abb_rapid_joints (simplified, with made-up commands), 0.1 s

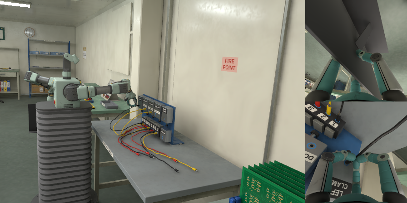R joints 96 4 -91 76 102 -98 8, 619 53 182, 43 2 -90, -10 99 -3, 1, tips 0 -10 133, 5 7 130, -6 4 133. L joints 78 147 -107 112 -123 67 -135, -66 677 51, -2 25 -97, 3 -97 -25, 0, tips 0 7 147, 5 -6 146, -4 -6 145. Torso joints 377. Base. Camera -198 -2078 650, 42 89 -18, 91 -41 6
T_ROB_R: MoveAbsJ [95.9,3.9,-91.3,76.2,101.9,-98.2,7.6], v10, fine, tool0;
T_ROB_R: g_MoveTo 1.2;
T_ROB_R: Set_thumb [0.0,-9.8,132.7];
T_ROB_R: Set_index [4.6,7.0,130.3];
T_ROB_R: Set_middle [-6.3,4.3,132.7];
T_ROB_L: MoveAbsJ [78.4,146.9,-107.2,112.1,-122.8,67.2,-135.4], v10, fine, tool0;
T_ROB_L: g_MoveTo 0.0;
T_ROB_L: Set_thumb [0.0,6.8,146.5];
T_ROB_L: Set_index [4.9,-6.0,146.3];
T_ROB_L: Set_middle [-3.9,-6.3,145.1];
Set_torso [377.3];
Set_base [0.0,0.0,0.0];

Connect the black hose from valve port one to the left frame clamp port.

T_ROB_R: MoveAbsJ [95.5,3.8,-90.8,73.8,101.0,-97.8,5.4], v100, fine, tool0;
T_ROB_R: g_MoveTo 11.7;
T_ROB_R: Set_thumb [0.0,7.8,118.2];
T_ROB_R: Set_index [-12.2,-6.7,111.9];
T_ROB_R: Set_middle [16.4,-9.7,108.7];
T_ROB_L: MoveAbsJ [78.0,147.0,-106.6,112.7,-122.9,67.5,-135.1], v30, fine, tool0;
T_ROB_L: g_MoveTo 57.5;
T_ROB_L: Set_thumb [0.0,-30.7,114.1];
T_ROB_L: Set_index [-34.7,19.9,97.2];
T_ROB_L: Set_middle [33.9,19.7,99.1];
Set_base [0.1,0.1,0.0];
